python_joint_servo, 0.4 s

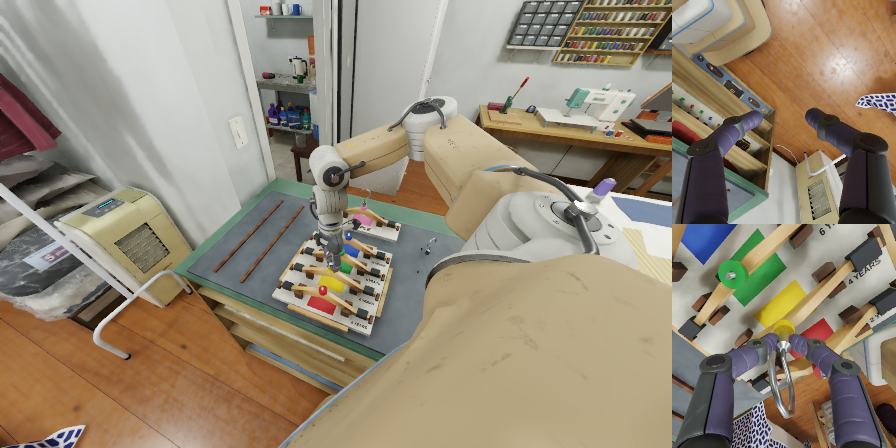R joints 95 52 -113 110 -71 -3 -11, 344 -350 122, 0 0 -100, -93 38 0, 6, tips 0 -12 145, 0 10 145. L joints 110 34 -108 109 -78 13 50, 374 249 228, -1 0 -100, 39 92 0, 41, tips 0 29 146, 0 -29 146. Torso joints 635. Base. Head -48 43. Camera 71 -63 649, 49 -55 -68, -75 -67 0
right.servo_j([1.662, 0.911, -1.970, 1.920, -1.243, -0.061, -0.194])
right.gripper.move(0.006)
right.move_thumb(0.000, -0.012, 0.145)
right.move_index(0.000, 0.010, 0.145)
left.servo_j([1.916, 0.589, -1.887, 1.895, -1.369, 0.231, 0.878])
left.gripper.move(0.041)
left.move_thumb(0.000, 0.029, 0.146)
left.move_index(0.000, -0.029, 0.146)
torso.move(0.635)
base.move(0.000, 0.000, 0.000)
head.move(-0.842, 0.749)

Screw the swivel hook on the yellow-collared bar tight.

right.servo_j([1.650, 0.907, -1.972, 1.908, -1.233, -0.068, -0.202])
right.gripper.move(0.000)
right.move_thumb(0.000, 0.018, 0.126)
right.move_index(0.000, -0.032, 0.114)
left.servo_j([1.916, 0.588, -1.888, 1.891, -1.368, 0.231, 0.875])
